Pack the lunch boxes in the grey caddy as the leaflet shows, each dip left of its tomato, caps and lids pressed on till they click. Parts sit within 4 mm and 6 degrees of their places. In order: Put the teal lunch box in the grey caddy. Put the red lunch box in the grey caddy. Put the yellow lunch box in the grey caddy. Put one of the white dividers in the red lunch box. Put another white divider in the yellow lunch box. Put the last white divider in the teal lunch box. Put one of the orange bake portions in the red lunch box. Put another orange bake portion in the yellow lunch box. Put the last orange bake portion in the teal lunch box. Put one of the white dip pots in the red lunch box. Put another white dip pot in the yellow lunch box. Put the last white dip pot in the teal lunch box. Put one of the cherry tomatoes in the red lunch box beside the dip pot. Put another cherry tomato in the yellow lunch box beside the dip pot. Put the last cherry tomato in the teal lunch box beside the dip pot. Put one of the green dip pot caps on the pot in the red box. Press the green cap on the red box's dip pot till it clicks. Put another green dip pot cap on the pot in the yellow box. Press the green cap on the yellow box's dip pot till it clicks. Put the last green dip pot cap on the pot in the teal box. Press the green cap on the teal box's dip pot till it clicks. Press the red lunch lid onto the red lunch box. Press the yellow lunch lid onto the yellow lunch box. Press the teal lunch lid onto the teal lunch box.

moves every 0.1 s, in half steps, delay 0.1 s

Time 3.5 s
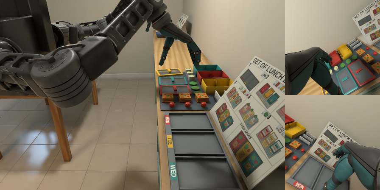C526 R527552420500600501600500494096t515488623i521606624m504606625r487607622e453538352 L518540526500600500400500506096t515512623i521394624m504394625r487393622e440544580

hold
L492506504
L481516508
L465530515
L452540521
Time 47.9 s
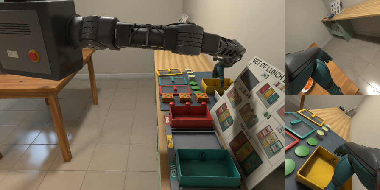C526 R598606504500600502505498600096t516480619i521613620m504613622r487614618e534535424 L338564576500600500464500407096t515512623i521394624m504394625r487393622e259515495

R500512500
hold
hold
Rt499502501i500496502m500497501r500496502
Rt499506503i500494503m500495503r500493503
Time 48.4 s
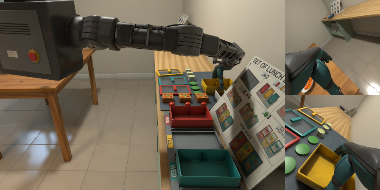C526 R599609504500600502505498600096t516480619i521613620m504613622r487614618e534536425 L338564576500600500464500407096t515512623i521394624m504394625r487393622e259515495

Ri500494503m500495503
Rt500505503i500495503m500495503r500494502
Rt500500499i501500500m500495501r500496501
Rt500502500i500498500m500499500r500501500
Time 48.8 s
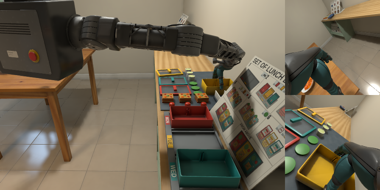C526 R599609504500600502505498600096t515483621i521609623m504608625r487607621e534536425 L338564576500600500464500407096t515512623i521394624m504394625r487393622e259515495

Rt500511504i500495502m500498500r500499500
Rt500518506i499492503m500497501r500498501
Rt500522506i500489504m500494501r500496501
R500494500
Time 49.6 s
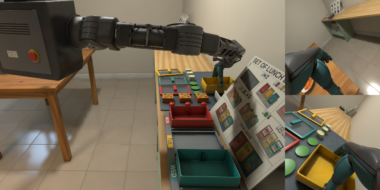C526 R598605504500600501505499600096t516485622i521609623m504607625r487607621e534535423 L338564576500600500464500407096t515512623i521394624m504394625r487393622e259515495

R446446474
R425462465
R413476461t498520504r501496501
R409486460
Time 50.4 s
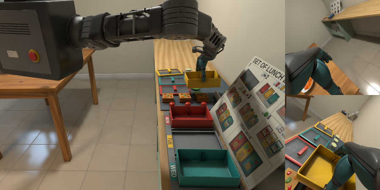C526 R568592490501600501505499600096t515485622i521609623m504607625r487607621e521514396 L338564576500600500464500407096t515512623i521394624m504394625r487393622e259515495

R433500471
R449500477
R463500483
R479498491
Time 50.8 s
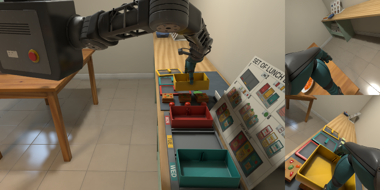C526 R553592484501600501505499600096t515485622i521609623m504607625r487607621e513508389 L338564576500600500464500407096t515512623i521394624m504394625r487393622e259515495

hold
R500500500
R500500500
Rt500519505i499488504r500496501
B500500496
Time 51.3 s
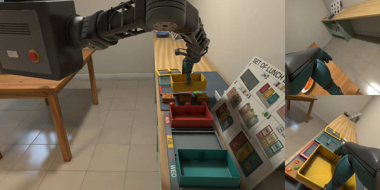C526 R550592483500600501505499600096t515485622i521609623m504607625r487607621e511507388 L338564576500600500464500407096t515512623i521394624m504394625r487393622e259515495

B500500486
B500500474
B500500462
B500500451
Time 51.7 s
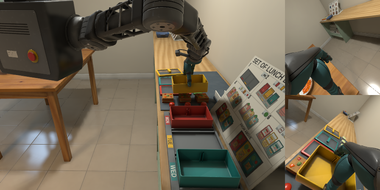C526 R551592478500600501508499600096t515483621i521609623m504606625r487606621e509507383 L341564578500600500461500408096t515512623i521394624m504394625r487393622e261515500

B500500441
B500500434
B500500428
B500499424
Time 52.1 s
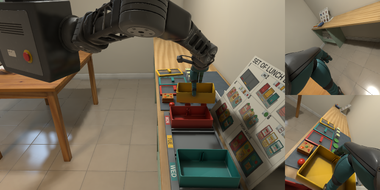C526 R553592449501600501525499597096t515483621i521609623m504606625r487606621e495507364 L365564585500600500445500416096t515512623i521394624m504394625r487393622e271515522

Ri499489503 B501499423
B501500424
B500500426
B500500430
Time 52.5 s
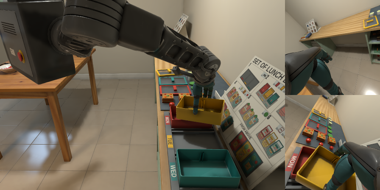C526 R548592413501600501547499588096t515483621i521608623m504606625r487606622e472507344 L396564588500600500428500431096t515512623i521394624m504394625r487393622e290515548

Rt501522505i499491503m501497500 B500500437
B500500446
B500500457
B500500468
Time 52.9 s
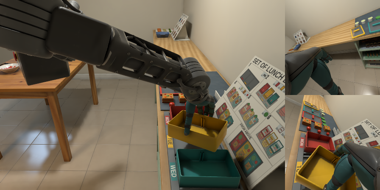C526 R539592387501600501562499579096t515483621i521608623m504605625r487605622e450507330 L419564586500600500417500445096t515512623i521394624m504394625r487393622e310515566

B500500480
B500500491
hold
hold
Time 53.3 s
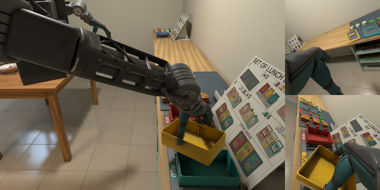C526 R532592374501600501568499573096t515484621i521608623m505606625r487606622e441507327 L430564583500600500412500452096t515512623i521394624m504394625r487393622e317515572

R506488512500494500500
R511480524500484500500
R521482540500474500500
R525492551500468500500t499521505i499490503m500495501
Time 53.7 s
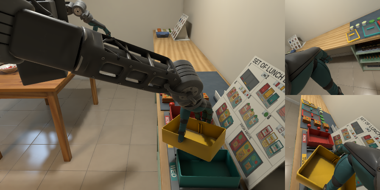C526 R533590377501600501564499577096t515484621i521608623m505606625r487606622e443508327 L430564583500600500412500452096t515512623i521394624m504394625r487393622e317515572

R526498557500464500500
R524504553500462500500
R523518545501462498500
R518534535501462498500
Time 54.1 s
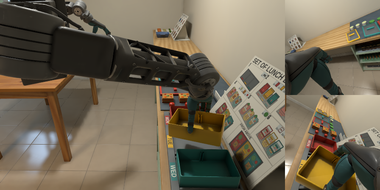C526 R539589389501600501542499591096t515483621i521608623m504605626r487605622e454515328 L430564583500600500412500452096t515512623i521394624m504394625r487393622e317515572

R510550523500462500500
R504556514500464500500
R501550506500472500500
R500538500500480500500
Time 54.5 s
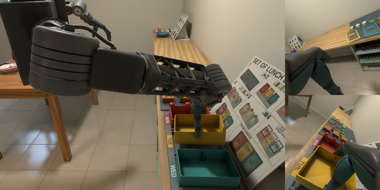C526 R541599394501600502515498599096t514483621i521608623m504605626r487605622e466523331 L430564583500600500412500452096t515512623i521394624m504394625r487393622e317515572

R500520500
hold
R500500500
hold
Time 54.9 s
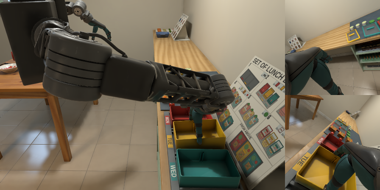C526 R541604394501600502506498600096t514483621i521608623m504605626r487605622e469526332 L430564583500600500412500452096t515512623i521394624m504394625r487393622e317515572

hold
Rm501497500
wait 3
R502500501502498507500
R502504501504498514500
R503506503503500513500
R500508500
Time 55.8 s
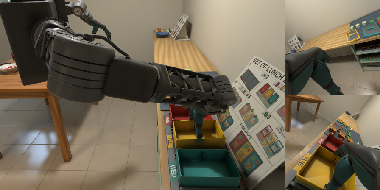C526 R541605395496600503505497600096t514483621i521608623m505605625r487605622e471527333 L430564583500600500412500452096t515512623i521394624m504394625r487393622e317515572

R498512499t501523505i499492502m500497500
R498518499
R500518500
R502514501
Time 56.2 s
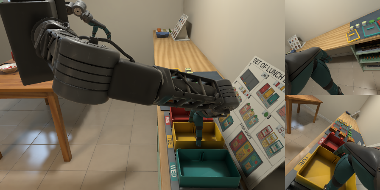C526 R541607395493600504506497600096t515483621i521608623m505606625r487605622e472528333 L430564583500600500412500452096t515512623i521394624m504394625r487393622e317515572

hold
R500504500
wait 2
R500502500t499511503i500495502m500498501r500499500
R498500499t499500500i500501500m499500500r499500500
Rt500498499i500502499m500502499r500502500
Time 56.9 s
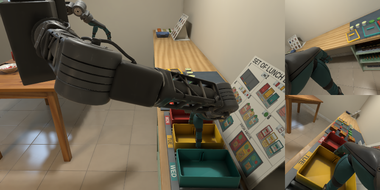C526 R541609395493600503506497600096t516484622i521609623m504606625r487606621e472528334 L430564583500600500412500452096t515512623i521394624m504394625r487393622e317515572

R500498500t500497499i500504498m500504498r500504498
R501498498t501494497i500512493m500509495r501509495
R501496498t500495496i500513491m500505497r501506497
R500486500t500499498i500506496
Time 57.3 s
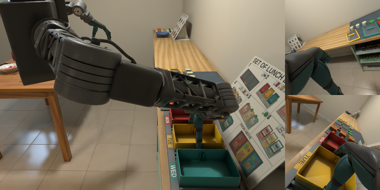C526 R541609394493600504506497600096t516478619i521615620m504613622r487613618e472528334 L430564583500600500412500452096t515512623i521394624m504394625r487393622e317515572

R500474500t499503500i500495501
R500468500
R500468500t500502501
R502480501t500501501
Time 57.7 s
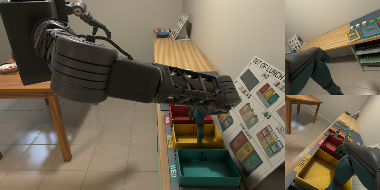C526 R541603394493600504506497600096t515480618i521614619m504614621r488614618e471527333 L430564583500600500412500452096t515512623i521394624m504394625r487393622e317515572

Ri500499501
R500500500
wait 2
Rt500501501i501499501m500499501r500498500
Rt500503502i502497502m501498502r500477503
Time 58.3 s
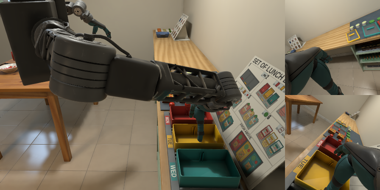C526 R542601394493600504506497600096t515481619i521613620m504614621r488614618e471527333 L430564583500600500412500452096t515512623i521394624m504394625r487393622e317515572

Rt500505503i502495503m501495503r500444490
Rt500506503i502494503m502494503r502432460
Rt500505502r502455450
Rr502484465
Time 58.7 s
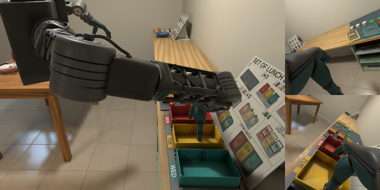C526 R541601394493600504506497600096t515486622i523607624m506608624r489546593e471527333 L430564583500600500412500452096t515512623i521394624m504394625r487393622e317515572

Rr501498487
Rr501499494
Rr500500495
hold
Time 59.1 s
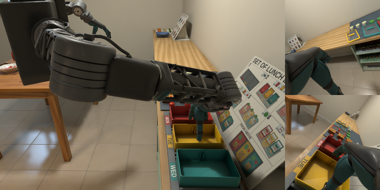C526 R541601394493600504506497600096t515488623i524606624m506607625r490540568e471527333 L430564583500600500412500452096t515512623i521394624m504394625r487393622e317515572

hold
hold
R504490511500504500500t500515501i500486501m500488500
R510480526498508499500t500516501i500484501m500487500
R518484551498516499500t500514500i500487500m500487500
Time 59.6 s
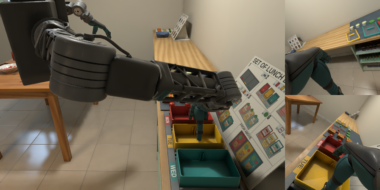C526 R542601395493600504507497600096t515492624i523602625m506604625r490540566e471527333 L430564583500600500412500452096t515512623i521394624m504394625r487393622e317515572

R526492570498526499500t500512500i500488500m500487500
R530498584498532499500t500515500i500487500m500488500
R535498590498536499500t500515500i500488500m500488500
R535500590498538499500t500512500i500488500m500488500
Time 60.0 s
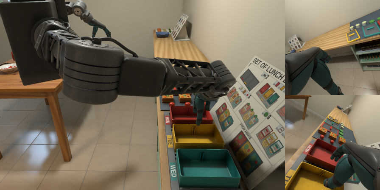C526 R547598409494600503524498597058t515511624i523582625m506585625r490540566e475529335 L430564583500600500412500452096t515512623i521394624m504394625r487393622e317515572

R535498587500538497500t500509500i500488500m500488500
R532500585500538497500t500508500i500488500m500488500
R533500583498538499500t500509500i500495500m500488500
R535498580498540499500t500508500i500495500m500495500
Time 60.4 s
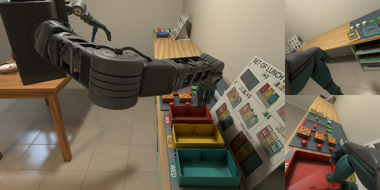C526 R554598428496600504550499587029t515525624i524567625m506570625r490540566e484536342 L430564583500600500412500452096t515512623i521394624m504394625r487393622e317515572

R539498576500540497500t500503500m500495500
R542500572500538497500i500499500m500499500e546522555
R546498571498538499500t501505498i500496499m500495499r500500499e548522565
R551498570498540499500t500503499i500498499m500499499r500501500e547520572
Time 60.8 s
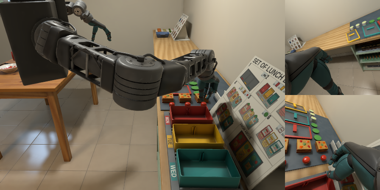C526 R563598444497600504572499569017t515531624i524562625m506563625r490540566e494542353 L430564583500600500412500452096t515512623i521394624m504394625r487393622e317515572

R555500565498540499500t501509498i499495499m500497499r500501498
R560500559497538497500t501512496i499494498m500495498r500500497
R567500554497538497500t501513496i499494498m500494498r500500497
R575500548498538499500t499492502i501504501m500502501r500499502
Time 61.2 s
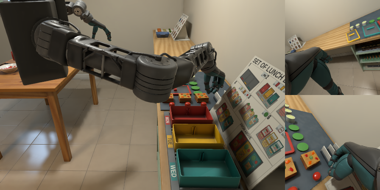C526 R573598457498600503587500549007t516537623i523559624m506560624r490541565e504546369 L430564583500600500412500452096t515512623i521394624m504394625r487393622e317515572

R584500540500538497500t499488504i501506502
R590500529497538497500m500505502r500500503
R595502520497538497500m500502501e518492608
R588508515498532499500e511488607
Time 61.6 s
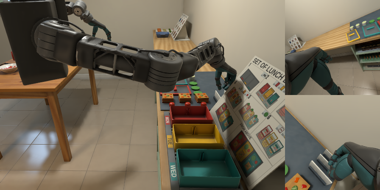C526 R592598467499600502598500519012t515533624i524561625m506561625r490540566e510548391 L430564583500600500412500452096t515512623i521394624m504394625r487393622e317515572

R575514509498526499500
R553520504500520497500
R533522501500514497500
R516516500
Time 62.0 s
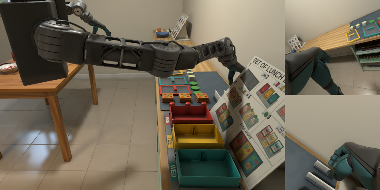C526 R608601470500600502600500499014t515532624i524561625m506562625r490540566e512546413 L430564583500600500412500452096t515512623i521394624m504394625r487393622e317515572

R506506499498502499500
R501502498
hold
hold
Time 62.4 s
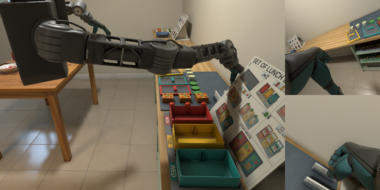C526 R610603470500600501600500495014t515532624i524561625m506562625r490540566e511546417 L430564583500600500412500452096t515512623i521394624m504394625r487393622e317515572

hold
R501510498
R502520494
R501526496
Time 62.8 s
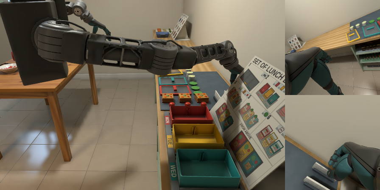C526 R610604469500600501600500496014t515532624i524561625m506562625r490540566e511547417 L430564583500600500412500452096t515512623i521394624m504394625r487393622e317515572

R501528498
R502524501
R499518502
R500510500
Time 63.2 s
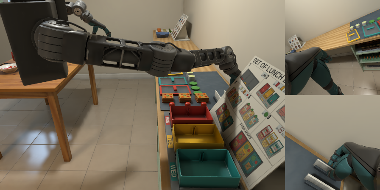C526 R611610469500600501600500496014t515532624i524561625m506562625r490540566e510549419 L430564583500600500412500452096t515512623i521394624m504394625r487393622e317515572

R500504500
hold
hold
Rt500505500i500496500m500495500
hold
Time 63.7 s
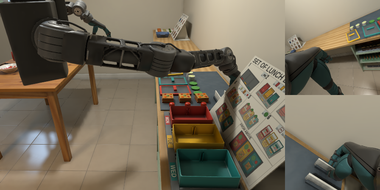C526 R610611469501600501600500496014t515532624i524561625m506562625r490540566e510549420 L430564583500600500412500452096t515512623i521394624m504394625r487393622e317515572

Rt500505500i500495500m500495500
Rt500504500i500495500m500495500
Rt500504500i500495500m500495500
Ri500495500m500495500
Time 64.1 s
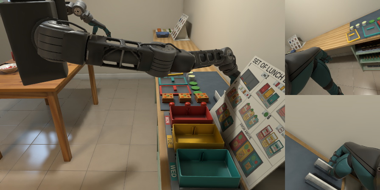C526 R610611469500600501600500496003t515538624i524556625m506556625r490540566e510549420 L430564583500600500412500452096t515512623i521394624m504394625r487393622e317515572

Rt500504499i499499500m500499499
Rt500509497i499498499m500498498r500500498
Rt501513495i499496498m499496497r500500497
Rt501511496m499495497r500500497
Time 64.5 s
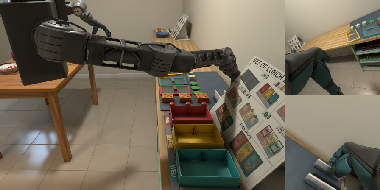C526 R611610469501600501600499496001t515538625i524554626m507554626r490540566e510549420 L430564583500600500412500452096t515512623i521394624m504394625r487393622e317515572

R500498500t501511496i499493497m499493497r500500497
R500484500r500500497
R498464499r500500497
R487446500
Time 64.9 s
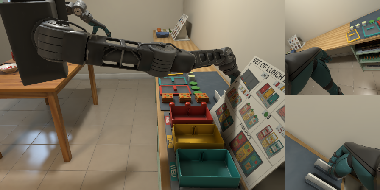C526 R610610469500600501600500495000t515539624i524554625m506554625r490540562e510549419 L430564583500600500412500452096t515512623i521394624m504394625r487393622e317515572

R468438498t501512496r500501497
R441446496e508486414
R418462493500502500500e503490407
R403478493r500501498
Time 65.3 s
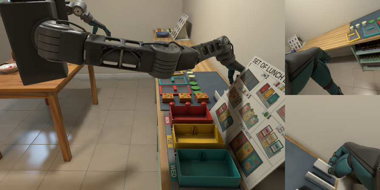C526 R604597469501600501600499496000t515539624i524553625m506554625r490541558e512546406 L430564583500600500412500452096t515512623i521394624m504394625r487393622e317515572

R393488493500502500500
R390494486
R394500476500500500500
R402502459e479496421
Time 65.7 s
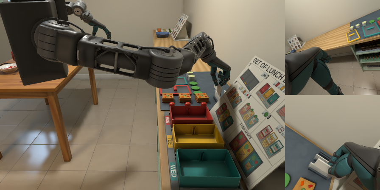C526 R582594467502600501600498494000t515539624i524553625m506554625r490542556e510547388 L430564583500600500412500452096t515512623i521394624m504394625r487393622e317515572

R411502441500502500500e474490417
R422502424e467486411
R431504413
R439504410
